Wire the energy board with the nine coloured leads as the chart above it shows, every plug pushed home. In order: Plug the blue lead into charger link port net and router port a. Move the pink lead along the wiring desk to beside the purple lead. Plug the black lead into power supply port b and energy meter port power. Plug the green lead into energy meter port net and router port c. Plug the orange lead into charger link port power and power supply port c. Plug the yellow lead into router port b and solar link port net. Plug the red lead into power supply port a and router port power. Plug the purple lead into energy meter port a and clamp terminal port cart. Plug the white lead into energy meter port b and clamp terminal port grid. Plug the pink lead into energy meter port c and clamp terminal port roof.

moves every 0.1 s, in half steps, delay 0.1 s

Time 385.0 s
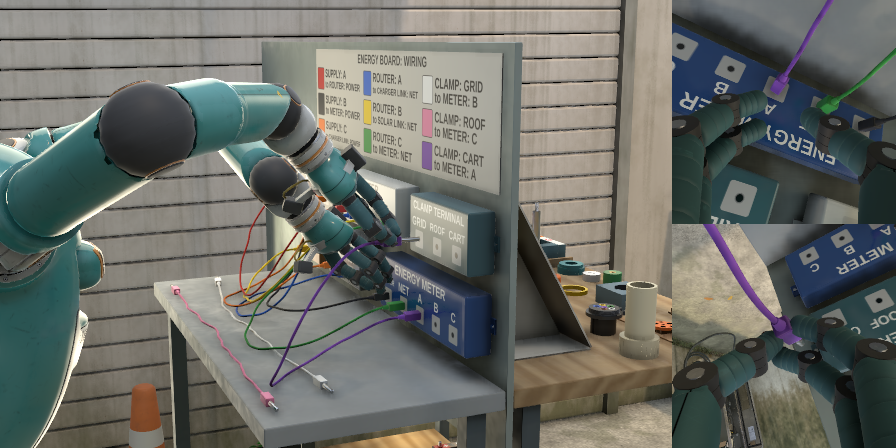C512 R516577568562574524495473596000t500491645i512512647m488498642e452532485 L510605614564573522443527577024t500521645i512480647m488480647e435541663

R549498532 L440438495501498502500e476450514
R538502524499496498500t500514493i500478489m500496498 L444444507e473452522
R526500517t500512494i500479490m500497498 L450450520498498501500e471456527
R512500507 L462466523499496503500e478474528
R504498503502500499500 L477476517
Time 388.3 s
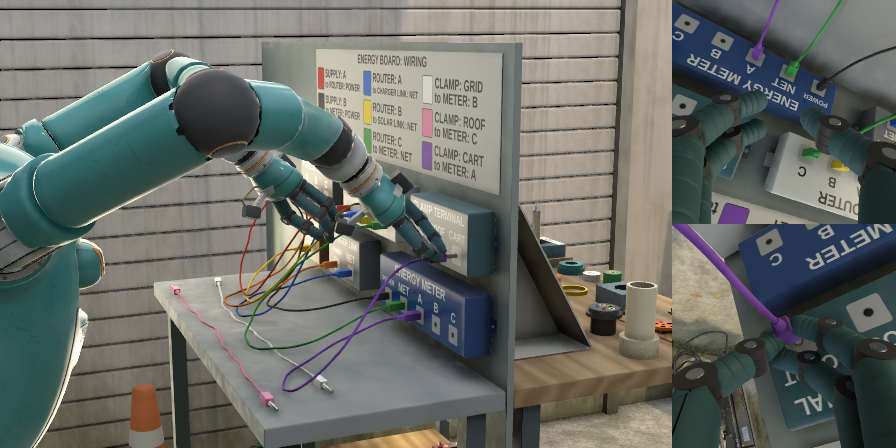C512 R532588586565572524495473596000t500491645i512512647m488497642e466530505 L492586617562575523440527576024t500521645i512480647m488480647e426527671

R515500504t500525485i500470483m500489493
R518502505t500528483i500468481m500487492
R518502505t500530480i500465478m500485490
R517502503500500500500
R519504502
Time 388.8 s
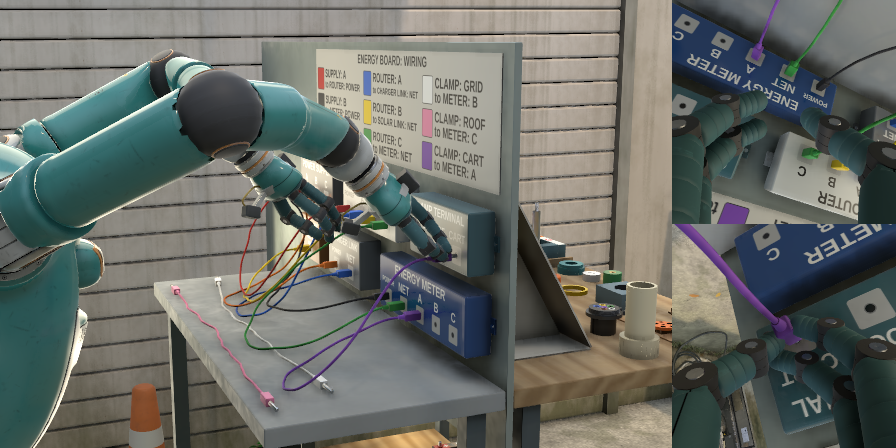C512 R534587587564572524495473596000t500492644i512512646m488495641e467530507 L492586617562575523440527576024t500521645i512480647m488480647e426527671

R519504502t500529481
R517502503
R517502503
R517502503
R519502502
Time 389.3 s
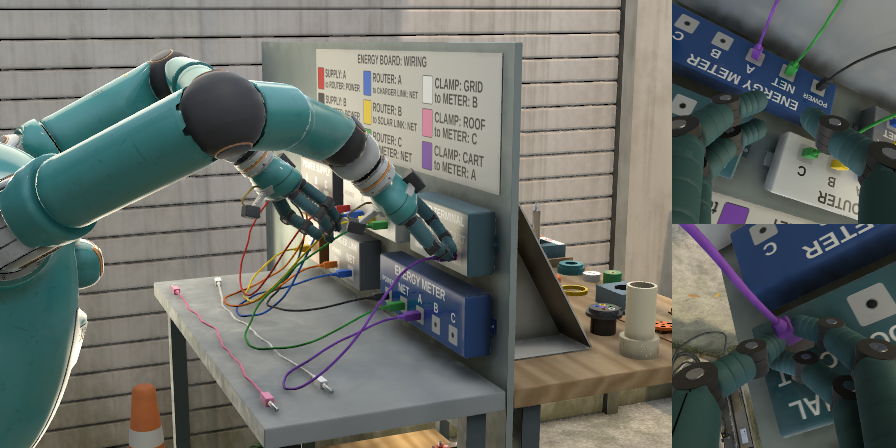C512 R536588588564573525494473596000t500492644i512512646m488495641e467530508 L492586617562575523440527576024t500521645i512480647m488480647e426527671

R519502502
R519502502
Rt500532477i500468483
hold
hold
R512500503t500525484i500475488m500490493e497492504
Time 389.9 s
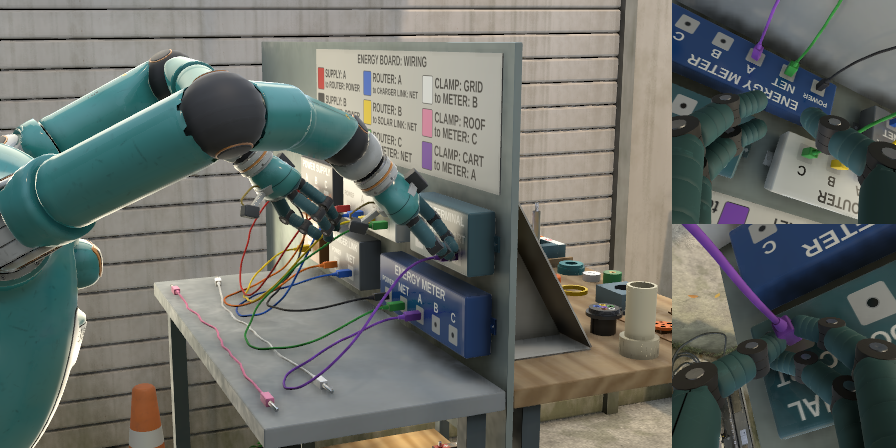C512 R537588588564573525494473596000t500493643i512513646m488495641e468531508 L492586617563575523440527576024t500521645i512480647m488480647e426527671

R507500501t500509496i500491497m500496498
R505500502t500499500i500501500m500501500
R504498503t500498500i500501500m500502500
Rt500497500i500502500m500503500
R499500503t500497499i500503499m500504500
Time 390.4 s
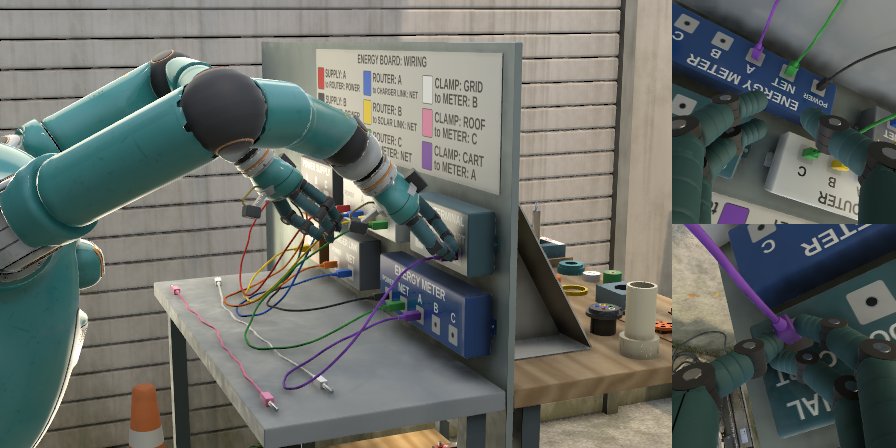C512 R537587588564573525494473596000t500490644i512515647m488496641e467530509 L492586617562575523440527576024t500521645i512480647m488480647e427527671

R496500502t500492501i500508499m500517504
R494500501t500492501i500506499m500519505
R496498500t500493501i500502500m500517504
R495498498t500496501m500513503
R492492497m500512504
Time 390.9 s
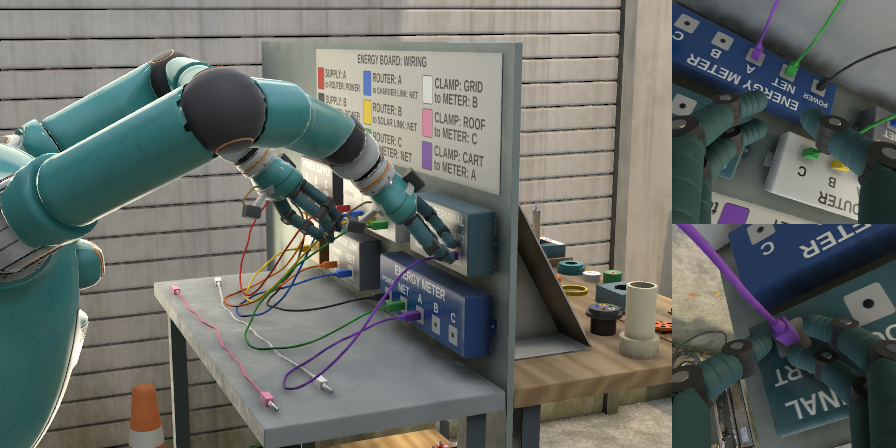C512 R536587588564572524495473596017t500482645i512521646m488511644e467529508 L492586617562575523440527576024t500521645i512480647m488480647e426527671

R487486495m500511503
R478476491t500499500m500508502
R470468488m500501500
R465466488m500497499
R468470489m500496499
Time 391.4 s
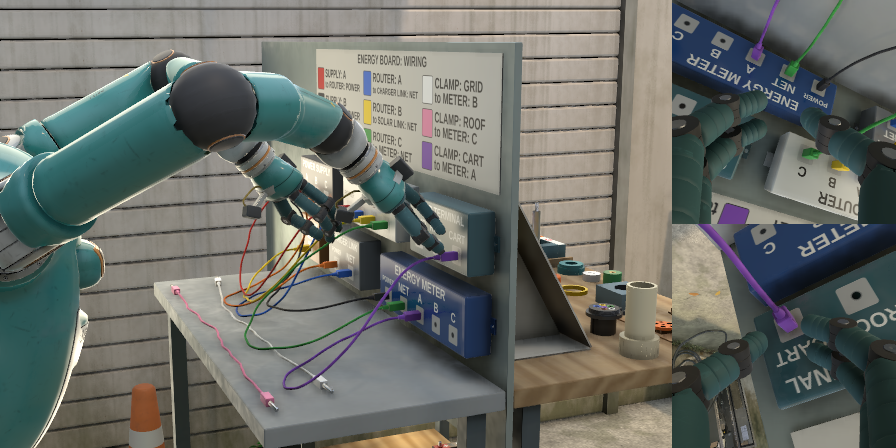C512 R531582586565572525494472596026t500479645i512520646m488524647e464528505 L492586617562575523440527576024t500521645i512480647m488480647e426527671

R483482493
R495496498
Rm500499500
hold
L499500503m500501500
R490500498500506500500t500504499i500497499m500497499 L491500513500496500500
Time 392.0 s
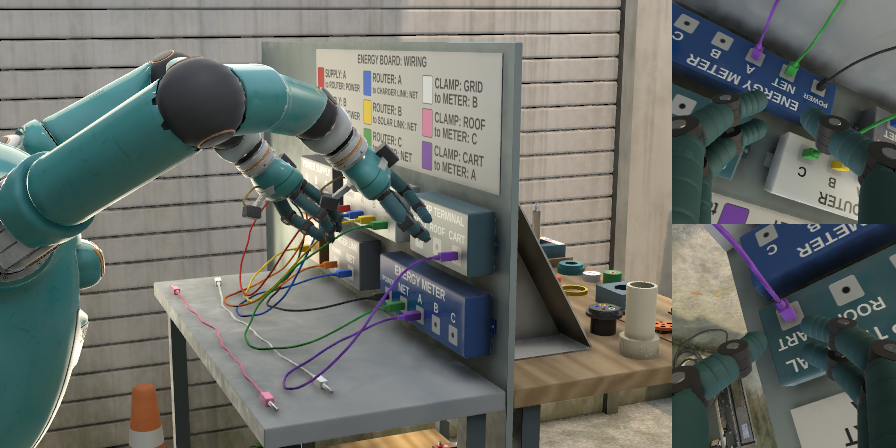C512 R527578585564572524494473596024t500479645i512520646m488520647e462527502 L492586617562575523440527576024t500521645i512480647m488480647e426527671

R477500493500514500500t500499500i500501500m500499500 L482502531500492500500
R458498491500522500500t500505499i500496499m500496499 L469504555500484500500
R446498488501530502500t500499501i500500501m500500501e493478512 L457508573500478500500e473490546
R438500485501534502500e493474519 L452508585500476500500e467490551
R437502484500536500500e495476522 L451506588500476500500e464494555
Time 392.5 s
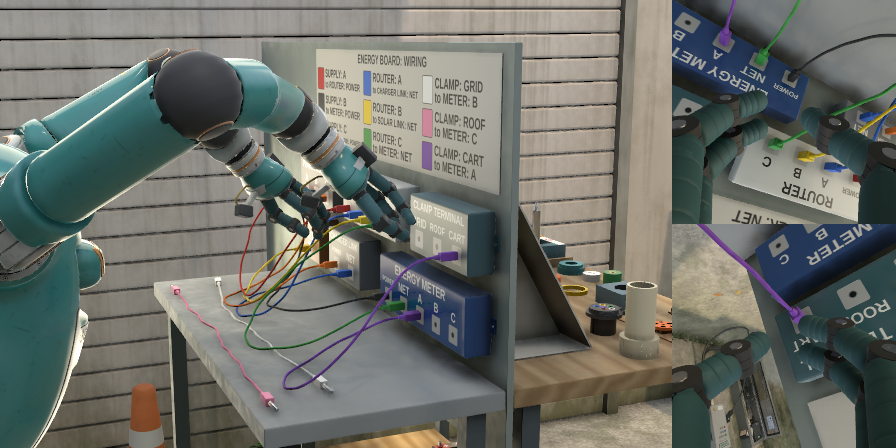C512 R518578582567573514510472595019t500482645i512518646m488518646e461524503 L486587629560575530432527568023t500521645i512480647m488481647e422526679

R448510478500536500500i500501500m500501500 L451508588500474500500e463498553
R458520473499536503500 L451508588500474500500e461500552
R474532468501536502500 L452506585500474500500e458500551
R486544462501536502500 L451508588501474502500e456504552
R492550460501536502500 L454510589501476502500e452506552
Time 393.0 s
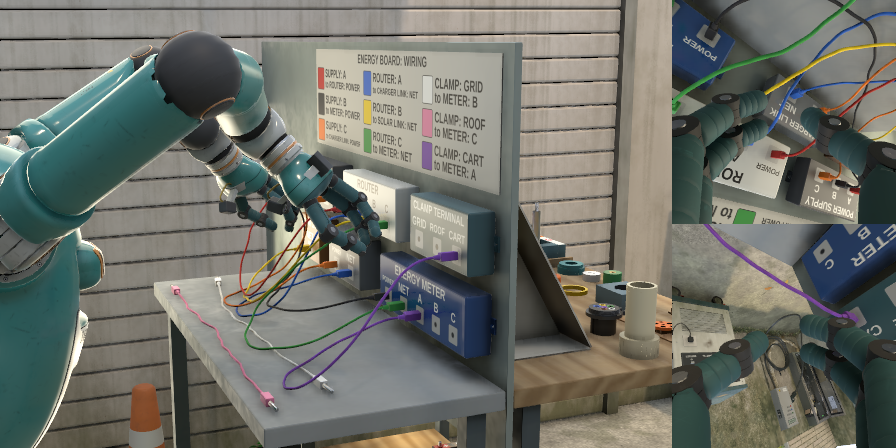C512 R505582575568573491542472586022t500480646i512519647m488519647e461520509 L472589654551574543418528550023t500521645i512480647m488481647e411525694

R494550459500536500500 L456510590500476500500
R492552460500536500500 L459512590500474500500
R492550464501536502500 L462508591500474500500
R487554473499536503500 L464510592501474502500
R482558482500536500500 L467512593501474502500e442514541
